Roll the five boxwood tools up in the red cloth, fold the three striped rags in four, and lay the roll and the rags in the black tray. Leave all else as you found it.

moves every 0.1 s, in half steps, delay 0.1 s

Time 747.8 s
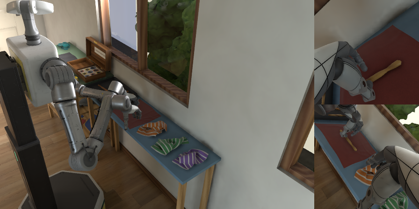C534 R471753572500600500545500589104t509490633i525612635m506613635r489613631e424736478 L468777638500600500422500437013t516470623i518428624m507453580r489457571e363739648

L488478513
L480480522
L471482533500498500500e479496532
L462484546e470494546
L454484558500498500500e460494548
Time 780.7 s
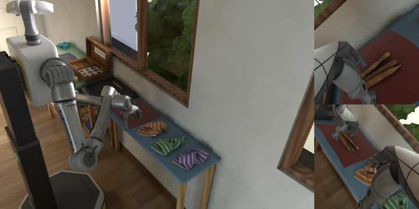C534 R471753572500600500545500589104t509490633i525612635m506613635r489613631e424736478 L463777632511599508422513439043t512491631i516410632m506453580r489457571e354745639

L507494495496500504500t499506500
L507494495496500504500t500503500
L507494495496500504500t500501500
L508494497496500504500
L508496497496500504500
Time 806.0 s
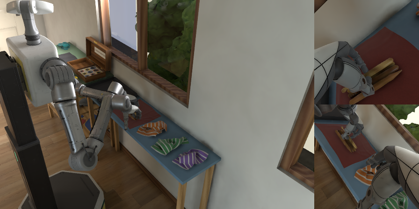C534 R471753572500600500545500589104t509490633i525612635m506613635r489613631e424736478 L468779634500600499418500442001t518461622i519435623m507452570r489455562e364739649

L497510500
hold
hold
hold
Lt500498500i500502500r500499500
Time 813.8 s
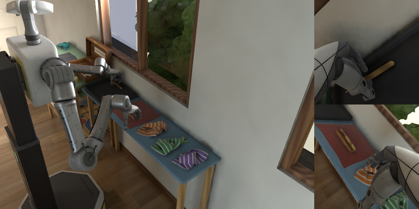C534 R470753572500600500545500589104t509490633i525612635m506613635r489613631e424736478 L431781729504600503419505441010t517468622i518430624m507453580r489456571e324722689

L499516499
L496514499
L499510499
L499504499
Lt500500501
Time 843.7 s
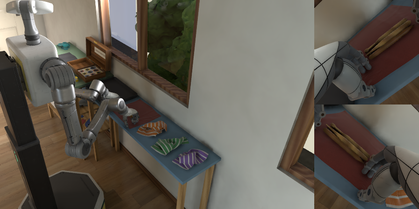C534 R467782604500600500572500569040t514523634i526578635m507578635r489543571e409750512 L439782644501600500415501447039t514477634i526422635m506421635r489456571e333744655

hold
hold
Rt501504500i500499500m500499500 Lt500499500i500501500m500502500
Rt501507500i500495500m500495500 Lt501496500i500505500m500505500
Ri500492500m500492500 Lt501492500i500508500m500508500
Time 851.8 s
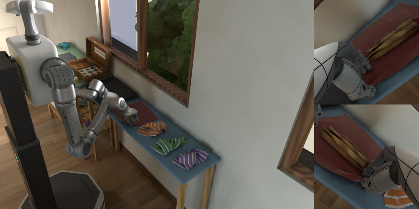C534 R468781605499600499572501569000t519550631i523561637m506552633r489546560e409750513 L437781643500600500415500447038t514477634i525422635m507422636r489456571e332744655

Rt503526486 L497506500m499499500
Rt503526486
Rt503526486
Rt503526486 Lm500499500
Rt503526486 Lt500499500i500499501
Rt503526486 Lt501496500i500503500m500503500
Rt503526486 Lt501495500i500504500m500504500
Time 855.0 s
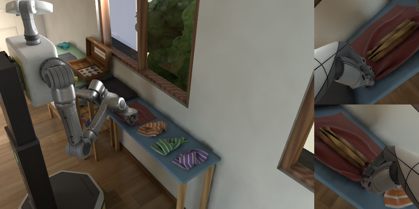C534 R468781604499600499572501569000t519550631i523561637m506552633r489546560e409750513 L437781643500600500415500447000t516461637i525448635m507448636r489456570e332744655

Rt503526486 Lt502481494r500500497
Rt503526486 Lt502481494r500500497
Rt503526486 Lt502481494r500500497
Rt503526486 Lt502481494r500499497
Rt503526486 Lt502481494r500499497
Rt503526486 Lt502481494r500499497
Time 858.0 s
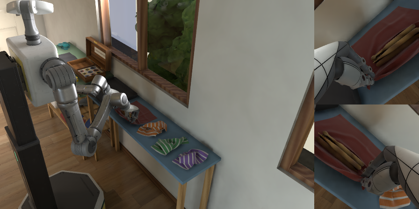C534 R468776605495600496572507569000t519550631i523561637m506552633r489546560e415750515 L439776644494600497415493447000t517460636i526447635m507448636r489454560e337743658

Rt503526486 Lt502483495
Rt503526486 Lt502483495
Rt503526486 Lt502483495
R500498500497500500500t503526486 L500498500499500501500t502483495
R501496501496500502500t503526486 L503496503497500503500t502483495
R506494505495500506500t503526486 L505494507498500506500t502483495
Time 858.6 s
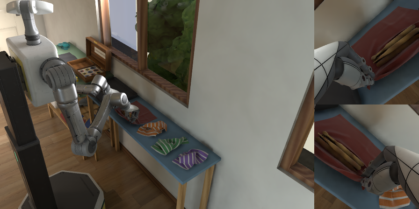C534 R468776605495600495572507569000t519550631i523561637m506552633r489546560e416750516 L439776644494600496415493447000t517460636i526447635m507448636r489454560e337743658

R512492508493500507500t503526486 L508492509495500509500t502483495
R516492509492500509500t503526486 L511492512492500512500t502483495
R518490510491500510500t503526486 L512490513492500512500t502483495
R515490510489498512500t503526486 L513490512494500513500t502483495
R515492510488498511500t503526486e548486527 L513492512492500512500t502483495
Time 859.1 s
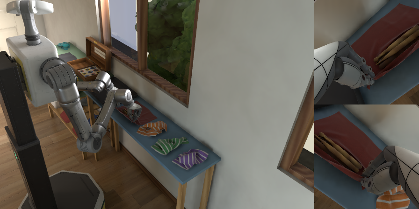C534 R471774607488599489571517568000t519550631i523561637m506552633r489546560e422749522 L441774647486599491416483448000t517459636i526447635m507448636r489454560e343741660

R515496510489500509500t503526486e551484518 L513496512492500512500t502483495
R515498510492500509500t503526486e549484517 L513498512494500510500t502483495
R515502510492500509500t503526486e540486522 L515500510495500512500t502483495
R515502510491500510500t503526486e534486528 L515502510494500510500t502483495
R516502512491500510500t503526486 L515504513494500510500t502483495
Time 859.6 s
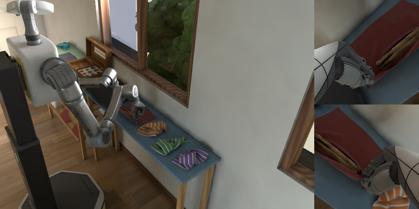C534 R475774610479596480569529567000t519550631i523561637m506552633r489546560e433745528 L445774650475596485419471449000t517459636i526447635m507448636r489454560e351738661

R516504512492500509500t503526486 L513504512494500510500t502483495
R515504510492500506500t503526486 L513502512494500510500t502483495
R510504509492500506500t503526486 L510504509495500509500t502484495
R507502507495500506500t503526486 L507502507496500507500t502484495
R504500504496500504500t503526486m499486492 L504502504t502484495
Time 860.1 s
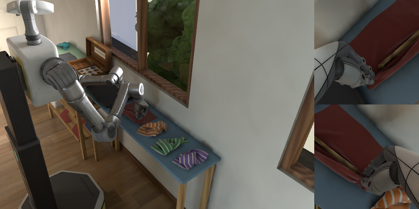C534 R479775613471592472566540564000t519550631i523561637m506552633r489546560e439742535 L448775653466592479422460452000t517459636i526446635m507448636r489454560e359735662

R501500501t503525486 L503500503499500501500t502484495
R500498500t503526486 Lt502484495
Rt503526486 Lt502484495
Rt503526486 Lt502484495
Rt503526486 Lt502484495
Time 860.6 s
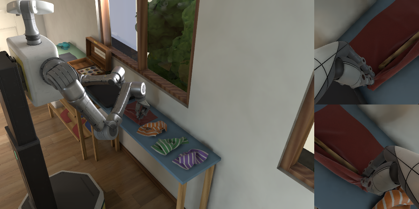C534 R480775614470591470565543563000t519550631i523561637m506552633r489546560e440742537 L449776653464591477423458452000t517459636i526446635m507448636r489454560e361734663

Rt503525486 Lt502484495
Rt503525486 Lt502484495
Rt503526486 Lt502484495
Rt503526486 Lt502484495
Rt503525486 Lt502484495
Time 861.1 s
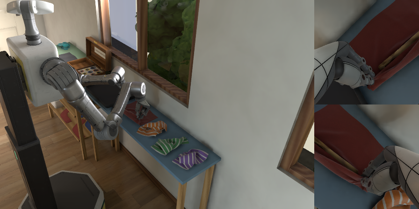C534 R480775614470591470565542563000t519550631i523561637m506552633r489546560e440742537 L449776653464591478423458452000t517459636i526446635m507448636r489454560e360734663

Rt503525486 Lt502484495
Rt503525486 Lt502484495
Rt503525486 Lt502484495
Rt503525486 Lt502484495
Rt503525486 Lt502484495
Rt503525486 Lt502484495
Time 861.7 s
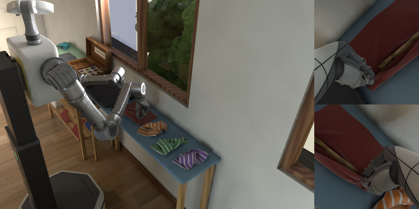C534 R480775614470591470565542563000t519550631i523561637m506552633r489546560e440742537 L449776653464591478423458452000t517459636i526447635m507448636r489454560e360734663

Rt503525486 Lt502484495
Rt503525486 Lt502484495
Rt503525486 Lt502484495
Rt503525486 Lt502484495
Rt503525486 Lt502484495
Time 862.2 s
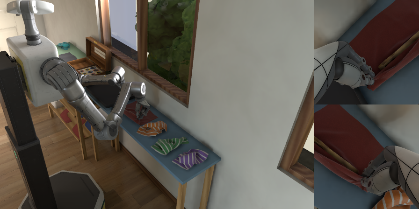C534 R480775614470591470565542563000t519550631i523561637m506552633r489546560e440742537 L449776653464591478423458452000t517459636i526447635m507448636r489454560e360734663

Rt503525486 Lt502484495
Rt503525486 Lt502484495
Rt503525486 Lt502484495
Rt503525486 Lt502484495
Rt503525486 Lt502484495
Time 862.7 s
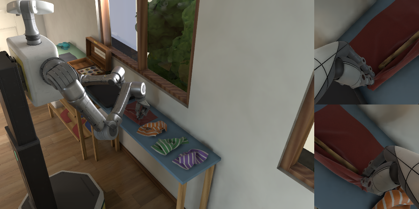C534 R480775614470591470565542563000t519551631i523561637m506552633r489546560e440742537 L449776653464591478423458452000t517459636i526447635m507448636r489454560e360734663

Rt503525486 Lt502484495
Rt503525486 Lt502484495
Rt503525486 Lt502484495
Rt503525486 Lt502484495
R500500500t503525486 L500498500t502484495
R503502503t503525486 L501500501t502484495
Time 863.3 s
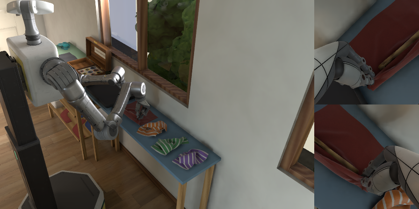C534 R480775614470591470565542563000t519551631i523561637m506552633r489546560e440742537 L449776653464591478423458452000t517459636i526447635m507448636r489454560e360734663

R506504505499500501500t503525486 L504502504499500501500t502484495
R509504508t503525486 L507506507t502484495
R512504508499500501500t503525486 L510506509499500504500t502484495
R513506509497500503500t503525486 L510508509t502484495
R510506509t503525486 L509506508499500501500t502484495
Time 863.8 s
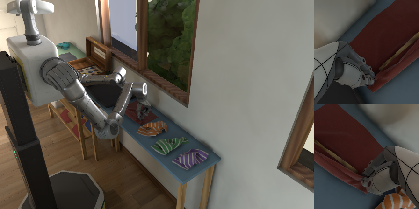C534 R482777615468590469564544563000t519551631i523561637m506552633r489546560e442740539 L451777655463590477424456453000t517459636i526447635m507448636r489454560e363733663

R507504507t503525486 L506504505t502484495
Rt503525486 Lt502484495
Rt503525486 L499498499500500500500t502484495
Rt503525486 L497498500t502484495
Rt503525486 Lt502484495
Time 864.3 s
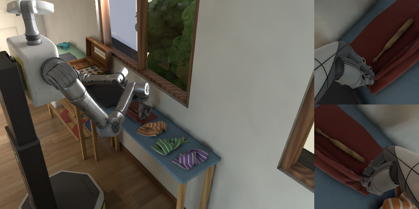C534 R484778617467589469564545562000t519551631i523561637m506552633r489546560e443739541 L453778656462589476424455453000t517459636i526447635m507448636r489454560e365732663

Rt503525486 Lt502484495
Rt503525486 Lt502484495
Rt502524487m499487492 L499498499t502484495i498506498m499506497
R500498500t500512494i500486494m500497497r500499503 Lt501493497i500499500m500498499r500501503
R501498501t497490501i502503498m501513501r500498508 L500498500t499507498i501487502m500485500r500501506
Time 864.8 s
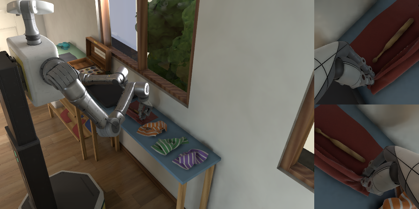C534 R484778617468589469564545562000t519551631i524562637m506552633r489546560e443739541 L453778656462589476424455453000t517459636i526446636m507448636r489454560e365732663

R503498503t496476503i501513498m501521502 L503498503t498516498i500483500m500477501r500500508
R503498503t495471504i499515499m501525503r500499506 L504498504t497518499i501479500m500479500r500501506
R504498504t496476503m501518502r500499505 L504498504t498511500i500485499m500489500r500501505
R506498505t499492501i500504500m500506500 L504498504i500492499m500497499r500502503
R507498507t500499500 L507498507501500499500r500501502
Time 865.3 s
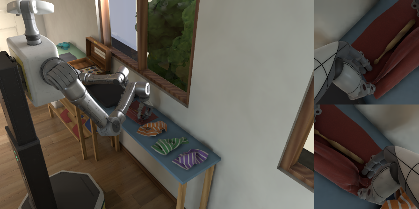C534 R485778618468589469564545562038t514523634i525577635m507578635r489543570e444739542 L454778657462589476424455453034t514475634i526425636m507424636r489456570e366731663

R510498509503500497500t500502500m500498500 L512498508503500497500
R513496512505500494500t500502500 L515496510504500493500
R516496512507500493500 L516496512505500491500
R516496512508500491500 L516496515506500490500
R518496513509500490500 L516498515508500488500
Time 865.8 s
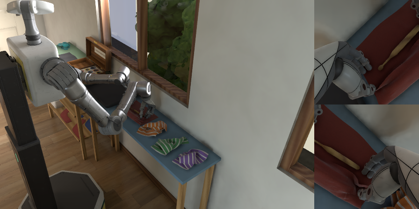C534 R489778621471591472566540564035t514525634i525576635m507576635r489543571e446738543 L458778660466591479422460452034t514475634i526424635m507424635r489457571e367730664

R516498512511500488500 L515498513506500487500
R513496509511500488500 L512496511508500485500
R512492508511500488500 L510490509508500485500
R510484506512500487500 L509484508510500485500
R510476504515500486500 L507478507512500484500
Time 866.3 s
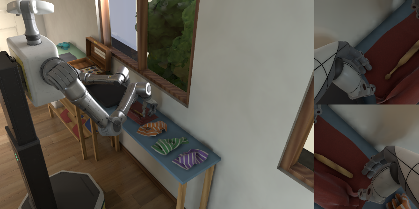C534 R494777624480596481569528567035t514525634i525576635m507576635r489543571e445738542 L463777664477596485418472449034t514475634i526424635m507424635r489457571e365731664

R510472501516500485500 L507472504512500481500e486502509
R508470499513500485500 L507470504510500482500
R508472499512500487500 L506472502509500484500
R507478501509500490500 L503478503506500487500
R503484500507502493500 L501484501505500491500
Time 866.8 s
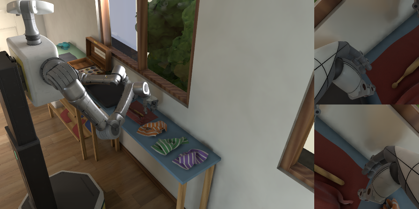C534 R497770625493599493571510569035t514525634i525576635m507576635r489543571e444740537 L465770666491599495416490447034t514475634i526424635m507424635r489457571e361732666

hold
R499496499501500499500
L499498499
hold
Rt500502500i500499500m500498500 Lt501497500i500502500m500502500
R494500498t501504500i500496500m500496500 L494500498i500501500m500501500
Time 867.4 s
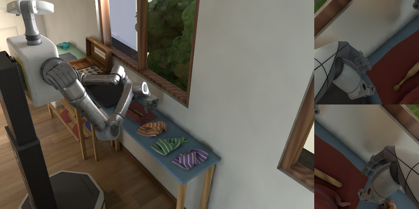C534 R498769625495600495572507569035t514525634i525576635m507576635r489543571e443741536 L466769666494600496415493447034t514475634i526424635m507424635r489457571e360732666

R491500495501500499500t501510498i500496499m500495498r500500499 L490502494501500499500t501493498i499503499m500503499r500500498
R487502491503500497500t500501500i501500500m500499500r499500500 L482504490503500497500t500498500i500502500m500501500r499500500
R482506487503500497500t500499500i500501500r499500500 L475504486501500496500t500499500i500501500r500500501
R478508483503500497500t500508498i499496499m500496499r500500499 L469506483501500496500t500496500i500502500m500502500r500500499
R476508482504500496500t500499500i500500501m500499500r501500500 L466510484503500497500t500501500i500501500m500501500r501500500
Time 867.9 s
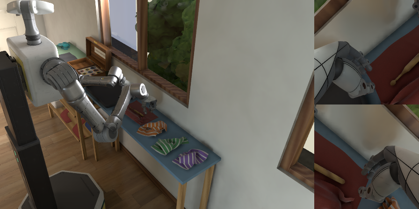C534 R495770623497600496572505569028t515530634i526574635m507573635r489543571e440742533 L462770664496600497415495447027t515470634i526427635m507426635r489457571e357734665

R475512480t500501500i500500501m500499500 L465512482504500496500t500498500i500501500m500501500
R476512482503500497500t499495501i501501501m500502501r500500501 L466512481t500503500r500500501
R479512484503500497500i500499500 L469512483501500496500t500502500
R481510486503500497500 L474512485501500496500
R484510488503500497500 L479512487e480506498
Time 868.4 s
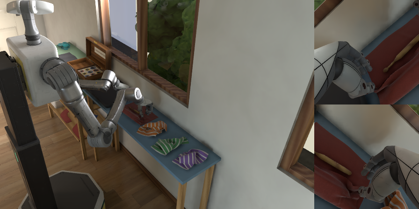C534 R489773619500600499572501569026t515530634i526573636m507572635r489543571e434745527 L454773659500600500415500447026t515471634i526428635m507427635r489457571e348739662

R488512492 L485510490501500499500
R494512495 L490510494
R496512496 L493512496
R497512497 L496514499
R496514499 L497514497
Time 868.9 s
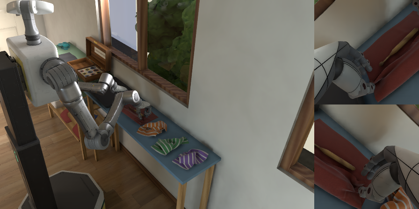C534 R488777617501600500572499569026t515530634i525572636m507572635r489543571e431746524 L452777657501600500415501447027t515471634i526428635m507427635r489457571e343740661

R496514499 L497512497
R496512499 L496512499
R499510499 L496512499
R499510499 L497510497
R499508499 L497506497
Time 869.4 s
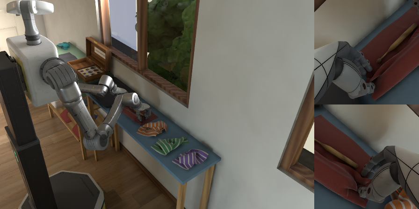C534 R487780617501600500572499569026t515530634i525572636m507572635r489543571e429747523 L451780657501600500415501447027t515471634i526428635m507427635r489457571e342741660

L497504497
R499500499
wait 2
Rt500499500i500499500
Rt500503500i500496500m500496500 Lt500497500i500503500m500503500
Ri500494500m500495500 Lt501496500i500504500m500504500
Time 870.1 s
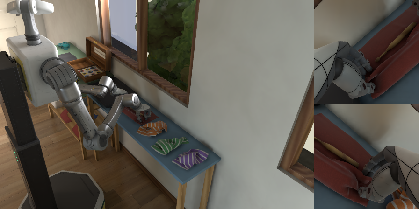C534 R487781617501600500572499569026t515529634i525572636m507572635r489543571e429747523 L451781657501600500415501447027t515471634i526428635m507428635r489457571e342741660

Ri500494500m500495500 Li500504500m500505500
Rt500503501i500494500m500495500 Lt501497500i500505500m500505500
Ri500494500m500495500 Lt500497500i500505500m500505500
Rt501504500i500494500m500495500 Li500505500m500505500
Rt501506500i500494500m500495500 Lt500497500i500505500m500505500
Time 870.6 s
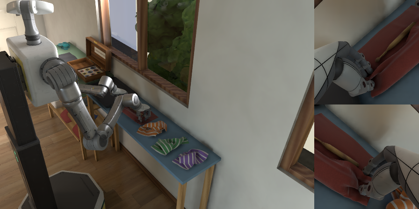C534 R487781617501600500572499569013t516534635i526562636m507564635r489543571e429747523 L451781657501600500415501447014t516466634i526436635m507435635r489457571e342741660

Rt501506500i500494500m500495500 Lt500497500i500505500m500505500
Rt501505500i500493500m500495500 Lt500497500i500505500m500505500
Rt501505500i500493499m500495500 Lt501497500i500505500m500505500
Rt501505500m500495500 Lt501496500i500505500m500505500
Rt501505500m500495500 Li500506499m500505500
